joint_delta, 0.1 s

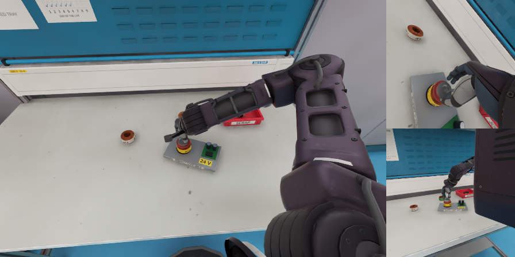R joints 100 54 -122 124 40 -64 94, 476 -184 80, 0 0 -100, 99 -11 0, 37, tips 12 15 104, 20 64 105, 5 64 105, -8 35 54, -18 34 49. Torso joints 636. Base. Head -28 48. Camera 120 -40 555, 59 -31 -74, -47 -88 0

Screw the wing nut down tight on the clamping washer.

R501495502494506501497499t500500500i500500500m500500500r500499501l500499501 B500500500
